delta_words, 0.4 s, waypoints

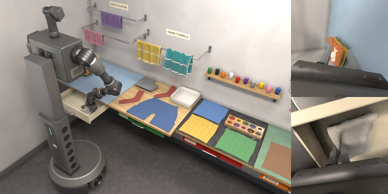R -468 1410 1638, -12 97 19, -80 -21 56, 10. L -600 1176 2007, 41 53 74, -31 85 -43, 45. Base. Camera 2112, 2 60 80, 100 -3 0

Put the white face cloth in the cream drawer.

R right 5 down 7 near 3 tipnear 1 tipright 2 close 2 L right 0 B500500500
